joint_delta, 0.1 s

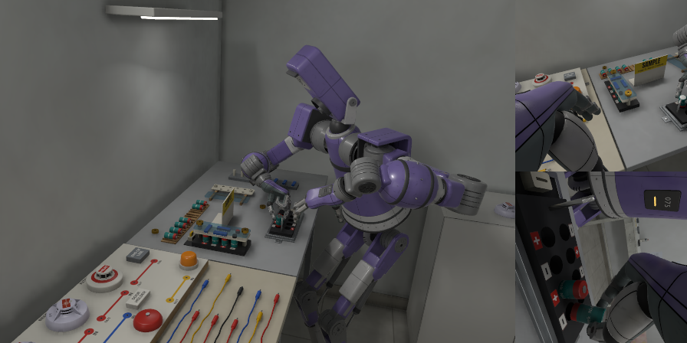R joints 44 49 -32 135 98 -76 -110, 286 -47 886, 28 61 -74, -89 45 3, 8, tips 16 31 124, 15 64 125, 7 45 63, -10 43 55. L joints 112 96 -70 115 130 -73 -14, 361 297 1062, -27 -32 -91, -76 65 0, 96, tips 15 12 123, 21 -106 124, 4 -106 125, -13 -107 122. Torso joints 400. Base. Camera 1012 1175 1582, -43 -83 -35, -90 44 5

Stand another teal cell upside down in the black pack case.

R496500499496498502494492t501508498i501492498m500500500r500500500
